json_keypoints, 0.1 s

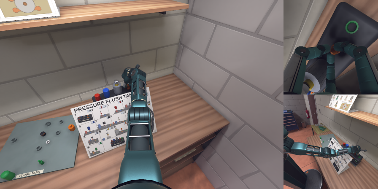R 798 98 171, 38 22 -90, -78 -45 -44, 12, tips 0 -10 150, 14 8 152, -14 8 152. Base. Camera 112 0 744, 71 0 -70, 0 -100 0
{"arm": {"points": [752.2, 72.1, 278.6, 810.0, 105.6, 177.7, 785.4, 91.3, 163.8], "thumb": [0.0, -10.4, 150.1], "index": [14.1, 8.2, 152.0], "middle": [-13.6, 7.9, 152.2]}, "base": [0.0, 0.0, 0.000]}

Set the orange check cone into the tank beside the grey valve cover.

{"arm": {"points": [752.0, 72.0, 274.5, 805.3, 102.9, 171.1, 789.8, 93.8, 162.3], "index": [6.8, 3.5, 148.5], "middle": [-6.3, 3.3, 148.7]}, "base": [-0.1, 0.0, -0.001]}
